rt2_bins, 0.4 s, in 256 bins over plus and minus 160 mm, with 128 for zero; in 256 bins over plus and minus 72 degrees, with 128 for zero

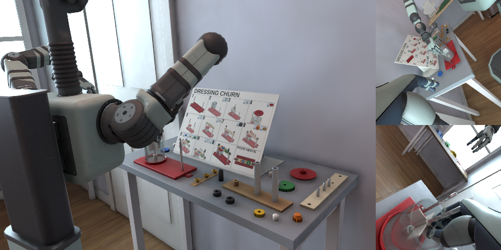R 408 -7 89, 4 7 -100, 26 96 8, 0, tips 13 34 105, 20 46 105, 5 44 105, -8 36 47. L 419 381 228, -1 -1 -100, -17 98 -1, 81, tips 12 11 103, 20 -90 104, 5 -89 105, -8 -34 55. Base. Camera -477 -715 469, 81 51 -27, 52 -85 -7

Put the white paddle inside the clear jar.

0 128 128 123 128 128 128 255 128 128 128 128 128 128 128 128 128 128 128 128 128 128 128 128 128 128 0 128 128 128 128 128 128 128 128 128 128 128 128 128 128 128
